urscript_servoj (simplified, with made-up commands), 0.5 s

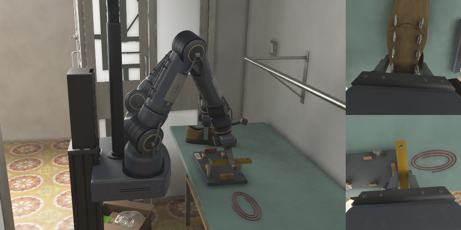R joints -24 29 -6 123 -50 28 62, 411 -110 909, 26 0 -97, 0 -100 0, 26. L joints 0 44 -40 98 16 36 121, 439 403 826, 0 0 -100, -32 -95 0, 73. Torso joints 522. Base. Camera -24 -1472 1535, 14 94 -30, 99 -15 0
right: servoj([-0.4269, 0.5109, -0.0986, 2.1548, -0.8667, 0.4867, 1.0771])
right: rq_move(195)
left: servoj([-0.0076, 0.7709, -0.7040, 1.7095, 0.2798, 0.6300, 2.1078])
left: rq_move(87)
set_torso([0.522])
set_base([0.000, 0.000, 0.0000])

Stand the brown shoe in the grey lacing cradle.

right: servoj([-0.4288, 0.5063, -0.0984, 2.1572, -0.8670, 0.4882, 1.0781])
right: rq_move(216)
left: servoj([-0.0427, 0.7030, -0.7176, 1.7157, 0.2148, 0.6815, 2.0367])
left: rq_move(110)
set_base([0.000, 0.000, -0.0001])
